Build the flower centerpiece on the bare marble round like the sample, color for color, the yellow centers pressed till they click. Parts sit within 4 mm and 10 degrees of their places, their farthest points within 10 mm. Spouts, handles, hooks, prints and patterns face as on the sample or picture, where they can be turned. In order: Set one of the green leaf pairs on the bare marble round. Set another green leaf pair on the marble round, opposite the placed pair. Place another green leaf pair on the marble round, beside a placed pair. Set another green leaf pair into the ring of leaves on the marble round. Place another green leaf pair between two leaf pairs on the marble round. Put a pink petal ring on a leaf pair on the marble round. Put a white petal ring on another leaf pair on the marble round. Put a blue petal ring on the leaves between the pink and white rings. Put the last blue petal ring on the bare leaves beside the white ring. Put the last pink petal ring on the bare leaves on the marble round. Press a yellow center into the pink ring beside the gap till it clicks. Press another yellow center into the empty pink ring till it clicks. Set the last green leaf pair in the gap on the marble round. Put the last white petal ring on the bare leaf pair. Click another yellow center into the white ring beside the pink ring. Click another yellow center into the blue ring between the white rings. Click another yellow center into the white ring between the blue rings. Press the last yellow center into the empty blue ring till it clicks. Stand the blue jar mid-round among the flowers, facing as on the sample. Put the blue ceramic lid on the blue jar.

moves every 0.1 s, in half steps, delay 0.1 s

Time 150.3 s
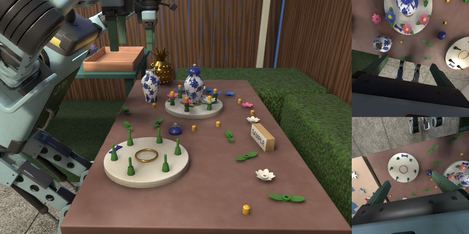C524 R462536448500600500501500600110e436512383 L477550524500600500498500400110e461512598

hold
R498516511500508500500 L504500520
R497540525500518500460 L511500547
R495562538500526500460 L519500576
R495576546500532500460 L525500595
R493580548500536500460e534520518 L526500601e465522572
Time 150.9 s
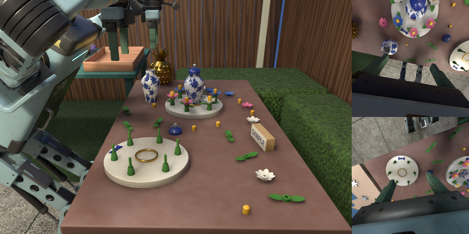C524 R461546454500600500516500599074e439513383 L480550536500600500498500400110e459514605

R491580549500536500465 L526500601e462520567
R491580549500536500500 L526500603e461522563
R493578548502536500500 L524500603e462524556
R493580548502536500500 L524502601e463524550
R493580546500536500500 L525502597e464522544
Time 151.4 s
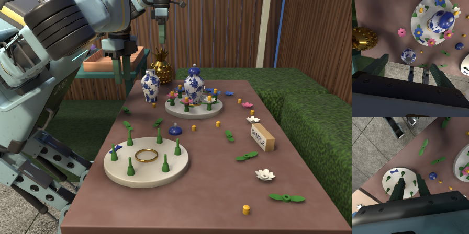C524 R459567467500600500548500588032e448517390 L487550563500600499498499400110e449521623

R493580546500536500500 L521500584
R493580548502536500500 L517498566
R493580548502536500500 L510500539
R493580546500536500500 L505500515
R493578546500536500500e540524555 L500500502
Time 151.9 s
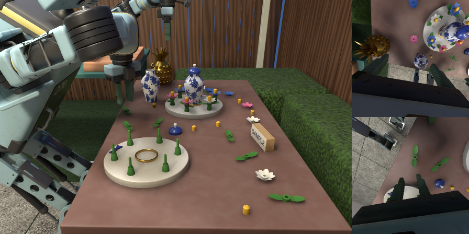C524 R457589480500600500574500567032e459522403 L491550581500600499498499400110e442525632

R493580546502536500500e536528558
R495572538502530498500e530532549
R497558525500520498500e522528538
R498536513500510500500
R499514504
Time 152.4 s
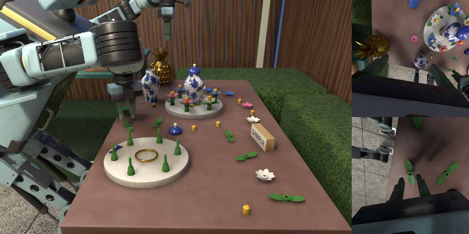C524 R456608490500600500589500546032e468529417 L491550581501600500498500400110e442525632

hold
hold
R500502500
R500516500
R500530498
R500532498
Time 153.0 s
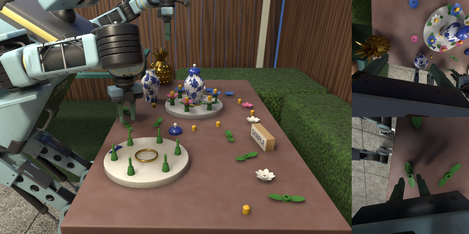C524 R456610490500600500589500546032e469532418 L491550581501600500498500400110e442525632

R500526500
R498514500
hold
R500500500
R500500500500500500484
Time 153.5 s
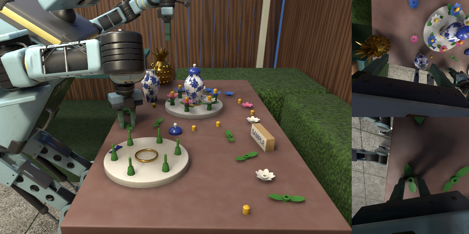C524 R455615490500600500589500546032e470535418 L491550581501600500498500400110e442525632

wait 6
R500500500500500500496
hold
hold
hold
hold
R500486500
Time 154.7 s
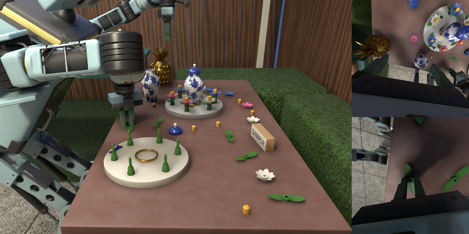C524 R455615490500600500589500546018e470535418 L491550581501600500498500400110e442525632

R502468500
R504444489e486462478
R507430474500498500500e476456460
R512436447500496500500e463462436
R515454422500494500500
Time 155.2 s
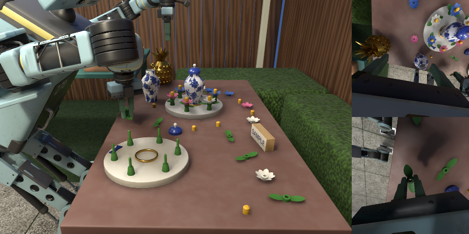C524 R457603486500600500588499547018e467528414 L491550581501600499498499400110e442525632

R518466407500492500500
R517474403500492500500
R515478403498494500500
R515482401498494500500e422510416
R517484399498492500500e417514421
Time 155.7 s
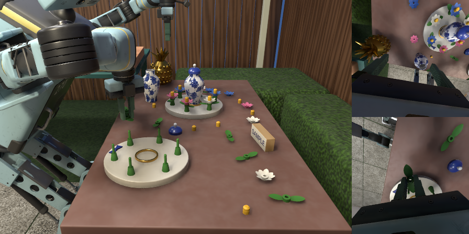C524 R461594461500600500585499552018e451528388 L491550581501600499498499400110e442525632

R515488399498492500500e416524427
R517490401498492500500e418528437
R519494400498492500500e420530446
R519498400498492500500e424532456
R519502398500492500500e426534464
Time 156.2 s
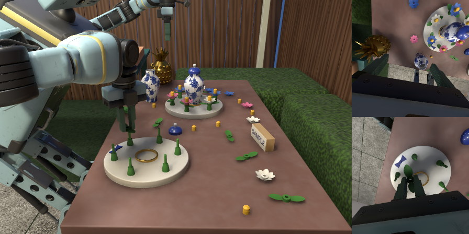C524 R466592434500600500581500559018e428534369 L491550581501600499498499400110e442525632

R519506400500492500500e431528471
R517510409498492500500
R511516431
R505522454498496500500
R504516477
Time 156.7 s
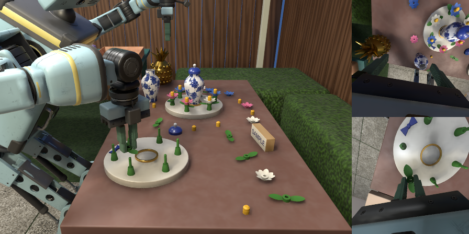C524 R470594412500600500578500563018e411542362 L491550581501600499498500400110e442525632

hold
hold
hold
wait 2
R502502502502500498500
R505504503
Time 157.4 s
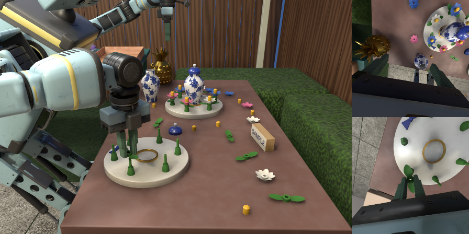C524 R470596410500600500577500564018e410543362 L491550581501600500498500400110e442525632

R503508504
R500512502
R500512500
R500512498
R500512500
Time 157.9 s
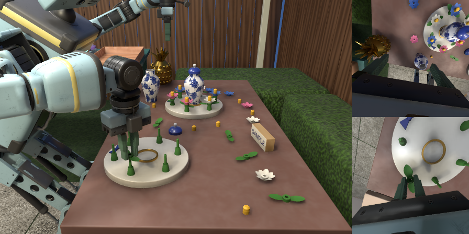C524 R471598410501600500577499564018e410543362 L491550581501600500498500400110e442525632

R500512500
R500512500
R500512500
R500512500
R500512500
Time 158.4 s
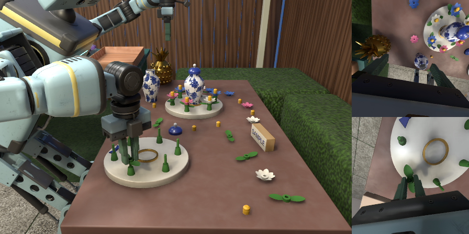C524 R471601410501600500577499564018e410544361 L491550581501600500498500400110e442525632

R500512500
R500510500
R500510500
R500508500
hold
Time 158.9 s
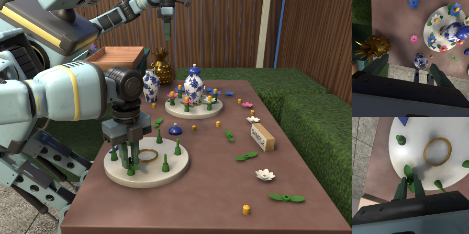C524 R471604410501600501577499564018e410545361 L491550581501600500498500400110e442525632

hold
R500500500500500500510
R500500500500500500509
hold
hold
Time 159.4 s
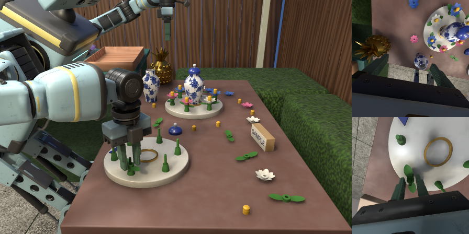C524 R471605410501600500577499564027e410545361 L491550581501600500498500400110e442525632

hold
R500480500
R500454502
R498438519500502500500
R492436542500504500505
R487446568500506500500e540464517
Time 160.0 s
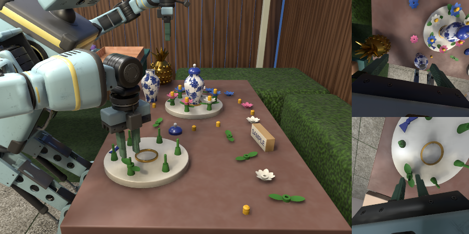C524 R470595413501600501578499563028e411543362 L491550580501600500498500400110e442525632

R485458587500506500500
R484474595500506502500
R481488602500506502500
R481500602500508500500e576462544
R481508602502508500500e575462550
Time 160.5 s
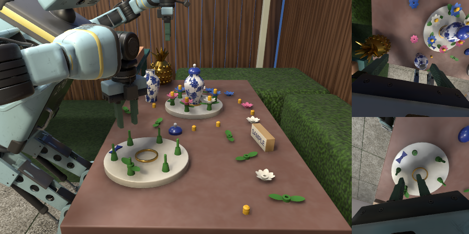C524 R466587437501600500581500559032e426533368 L491550581501600500498500400110e442525632

R482512604502506500500e579464560
R482514604500506500500
R481516602500508500500
R481518602502508500500
R483520601502506500500e572484594
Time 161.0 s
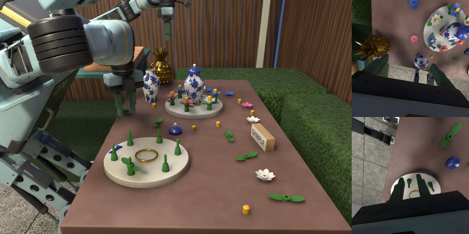C524 R460591464501600499585500553032e448525386 L491550581501600500498500400110e442525632

R483522601502506502500e565486599
R481524600502506500500e557492603
R481526600502508500500e550498608
R481528600500508500500e544504610
R483526597500506500500e534508610
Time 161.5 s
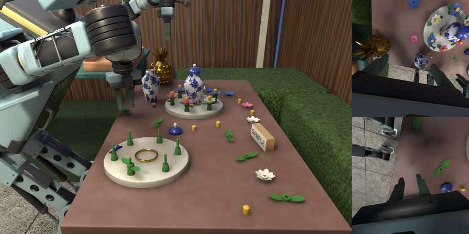C524 R455598494500600500588500547032e467522421 L491550581501600500498500400110e442525632

R483528597502506500500e524510609
R483528597502506500500
R483530597502506500500
R484530595502506500500
R487530576500506500500
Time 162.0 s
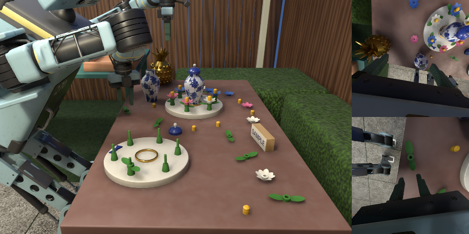C524 R450605518500600500591500542032e472526445 L491550581501600500498500400110e442525632

R490530551
R495522525
R500510508
hold
hold
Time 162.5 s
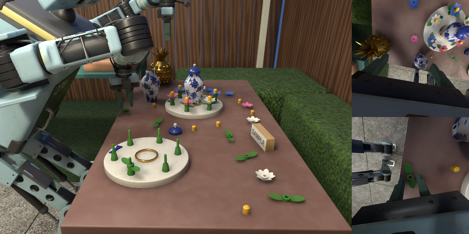C524 R448610527500600500592500540032e471531458 L491550580501600500498500400110e442525632

R500510498
R500522498
R500524500
R500518502
R500510500
hold
